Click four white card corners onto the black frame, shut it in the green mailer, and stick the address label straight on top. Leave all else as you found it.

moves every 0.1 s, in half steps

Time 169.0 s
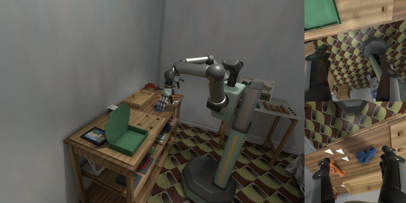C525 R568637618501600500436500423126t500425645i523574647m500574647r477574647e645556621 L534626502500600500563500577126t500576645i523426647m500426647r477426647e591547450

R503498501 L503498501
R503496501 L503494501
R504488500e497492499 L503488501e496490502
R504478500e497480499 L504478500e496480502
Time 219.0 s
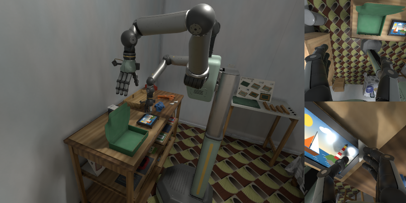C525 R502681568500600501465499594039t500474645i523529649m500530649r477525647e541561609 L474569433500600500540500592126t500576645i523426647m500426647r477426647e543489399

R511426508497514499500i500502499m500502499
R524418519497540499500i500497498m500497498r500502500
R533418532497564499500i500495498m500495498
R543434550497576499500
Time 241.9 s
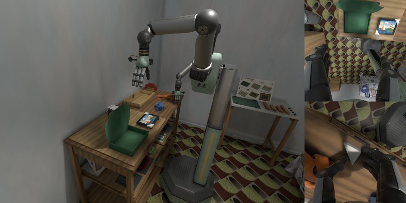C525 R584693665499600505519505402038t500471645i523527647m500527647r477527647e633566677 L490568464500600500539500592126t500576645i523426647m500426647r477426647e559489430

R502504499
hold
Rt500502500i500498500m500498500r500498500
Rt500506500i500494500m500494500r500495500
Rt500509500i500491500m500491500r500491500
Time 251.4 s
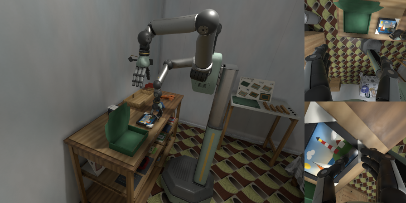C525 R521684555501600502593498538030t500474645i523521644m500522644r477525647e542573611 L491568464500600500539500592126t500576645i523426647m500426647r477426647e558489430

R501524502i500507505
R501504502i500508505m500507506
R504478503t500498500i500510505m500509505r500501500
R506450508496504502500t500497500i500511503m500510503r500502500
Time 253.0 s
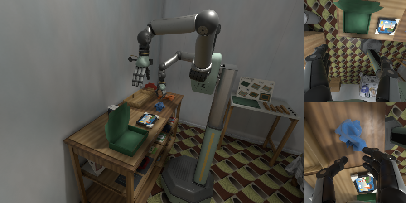C525 R531659618500600500582500443038t500471645i523527646m500527646r477527647e576556663 L490568464500600500539500592126t500576645i523426647m500426647r477426647e559489430

R521500625500550500500
R523498628500550500500
R522498622500546500500e573496531
R518498597500530500500e547494520
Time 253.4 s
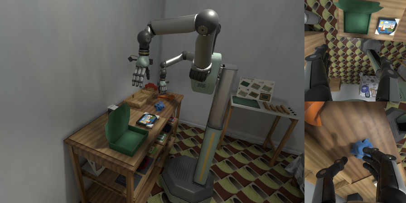C525 R535659645500600500557500418038t500471645i523527646m500527646r477527647e594556673 L490568464500600500539500592126t500576645i523426647m500426647r477426647e559489430

R515498569501514502500e534492513
R509500534e515498508
R503500510e501502502
R499498498502500499500
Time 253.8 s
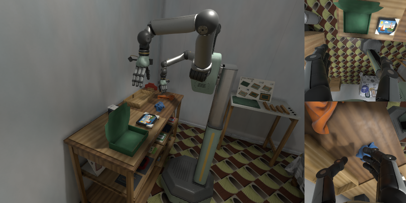C525 R537659652500600500555500416038t500471645i523527646m500527646r477527647e599556674 L490568464500600500539500592126t500576645i523426647m500426647r477426647e559489430

hold
hold
hold
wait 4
B499497502
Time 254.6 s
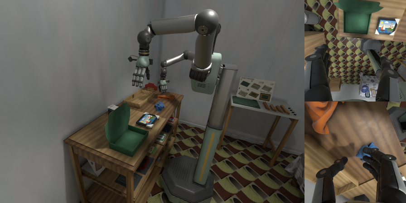C525 R536659651500600500555500416038t500471645i523527646m500527646r477527647e599556674 L490568464500600500539500592126t500576645i523426647m500426647r477426647e559489430

B497489510
R504500500 B495478521
B492467533
B490457542
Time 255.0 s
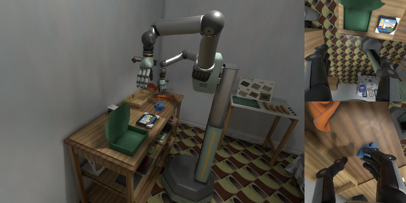C525 R535659652500600501558500419038t500471645i523527646m500527646r477527647e596556680 L496569462500600500535500594126t500576645i523426647m500426647r477426647e570489433

B488448550
B487443556
B486437562
B487436563
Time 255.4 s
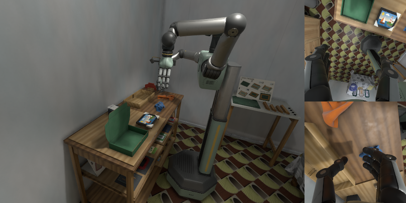C525 R530659659500600500572500430038t500471645i523527646m500527646r477527647e585556695 L526568465500600500518500598126t500576645i523426647m500426647r477426647e600489447

B487435564
B487438561
B487442558
B488449550
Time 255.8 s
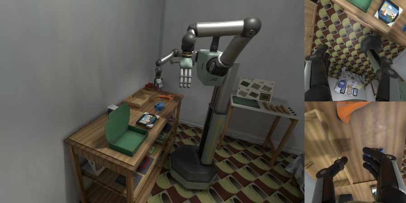C525 R523659663500600500583500445038t500471645i523527646m500527646r477527647e570556709 L555568473500600500499500600126t500576645i523426647m500426647r477426647e631489468

B490456543
B492467533
B495478523
B497489512
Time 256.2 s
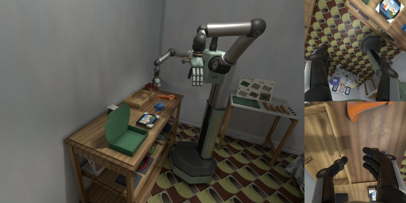C525 R518659666500600500589500454038t500471645i523527646m500527646r477527647e561556715 L570568480500600499489501599126t500576645i523426647m500426647r477426647e646489483

hold
hold
R504496498
hold
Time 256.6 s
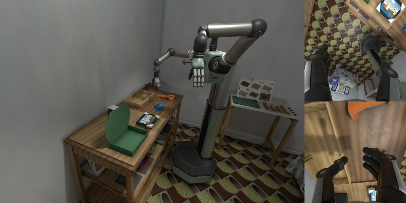C525 R518659664500600501589500455038t500471645i523527646m500527646r477527647e560556716 L571568478500600500488500599126t500576645i523426647m500426647r477426647e647489484

hold
hold
hold
hold
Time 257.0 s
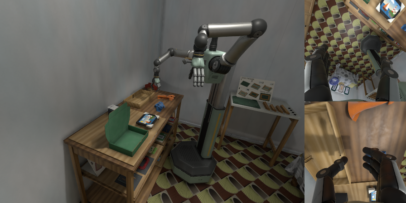C525 R518659665500600500589500454038t500471645i523527646m500527646r477527647e561556716 L571568480500600500488500599126t500576645i523426647m500426647r477426647e647489484

hold
R500498504
R493498529500506500500
R483498557500514500500
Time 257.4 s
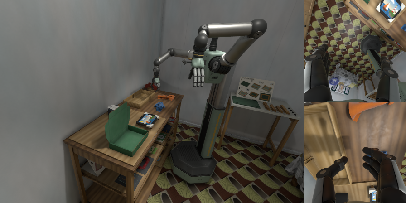C525 R517659667500600501588500453038t500471645i523527646m500527646r477527647e561556717 L571568479500600500488500599126t500576645i523426647m500426647r477426647e647489484

R473498585501526502500
R464500603502538504500
R463500608501542502500
R462498611501544502500
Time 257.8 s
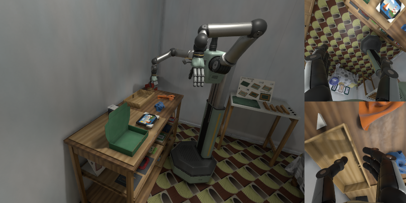C525 R510659688499600501574501433038t500471645i523527646m500527646r477527647e567556722 L571568479500600500488500599126t500576645i523426647m500426647r477426647e647489484

R463498608502544504500e509496509
R463500608502544504500
R462508607504544503500
R464522603503546501500
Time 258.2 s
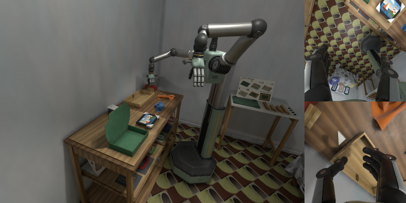C525 R501660711499600503547503412038t500471645i523527646m500527646r477527647e568557723 L571568479500600500488500599126t500576645i523426647m500426647r477426647e647489484

R469548587503544501500
R476570570504540503500
R486572542504528503500
R496558518503516501500
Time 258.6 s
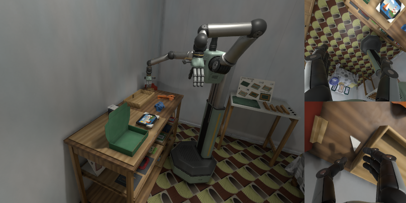C525 R495673727499600505521505402038t500471645i523527646m500527646r477527647e562566716 L571568480500600500488500599126t500576645i523426647m500426647r477426647e647489484

R499532503501506502500
hold
hold
hold
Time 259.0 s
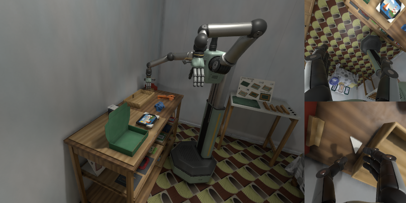C525 R495677727499600505518505402038t500471645i523527646m500527646r477527647e561569714 L571568479500600500488500599126t500576645i523426647m500426647r477426647e648489484

hold
hold
hold
R503498496
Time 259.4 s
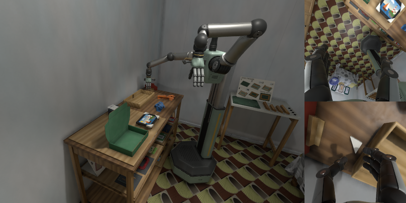C525 R495677727499600505518505402038t500471645i523527646m500527646r477527647e561569714 L571568479500600500488500599126t500576645i523426647m500426647r477426647e647489484

hold
hold
hold
R511500508
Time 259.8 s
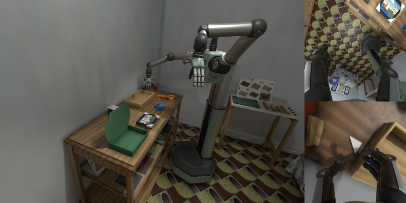C525 R495677727499600505518505402038t500471645i523527646m500527646r477527647e561569714 L571568479500600500488500599126t500576645i523426647m500426647r477426647e647489484

R518504517
R527510524497502499500
R531512529
R530518527496500500500
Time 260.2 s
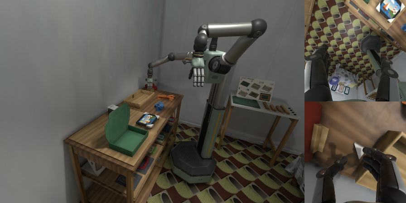C525 R500680732499600504517504402038t500471645i523527646m500527646r477527647e564569717 L571568479500600500488500599126t500576645i523426647m500426647r477426647e647489484

R526526523496500500500
R517536514496502500500
R507540505
R504534498497500499500
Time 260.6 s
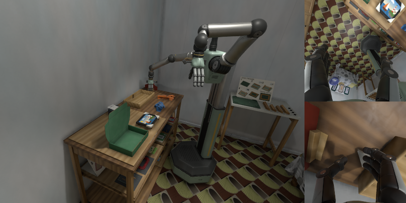C525 R503688735500600501517501401038t500471645i523527646m500527646r477527647e564574717 L571568480500600500488500599126t500576645i523426647m500426647r477426647e647489484

R502524499
R502520499
R505518502
R509510509
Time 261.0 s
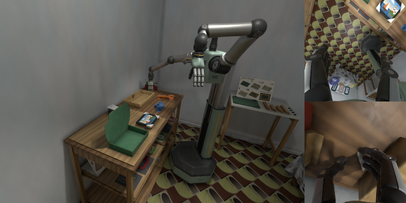C525 R503692735500600499517500401037t500471645i523527646m500526646r477526646e563578714 L571568479500600500488500599126t500576645i523426647m500426647r477426647e647489484

R517508518m500501501
R520506525
R520506525r500501501
R520506525
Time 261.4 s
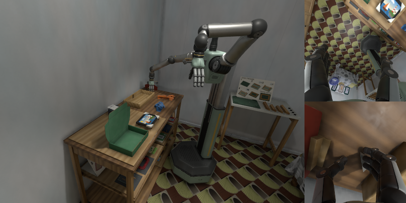C525 R506692740499600499517499401037t500471645i523527646m500526646r477527646e565578716 L571568479500600500488500599126t500576645i523426647m500426647r477426647e647489484

R521506527m500502501r500501501
R521506527
R519504524m500501501
R516490517r500502501
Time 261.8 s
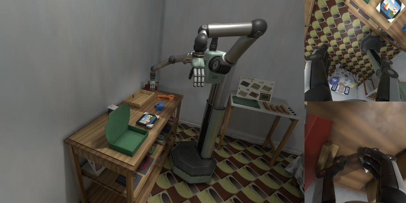C525 R509692744499600499517499401039t500471645i523527646m500528647r477527646e567578718 L571568479500600500488500599126t500576645i523426647m500426647r477426647e647489484

R508472507m500499500
R503462501
R501460497503500501500r500499500
R494460485504500500500
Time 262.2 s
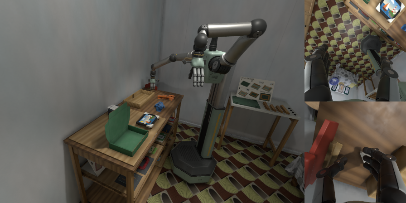C525 R509685745499600501517501401038t500471645i523527646m500527647r477528647e570573722 L571568480500600500488500599126t500576645i523426647m500426647r477426647e647489484

R485464472504500500500e493474499
R475480461504500500500
R470494457505500502500
R476502463
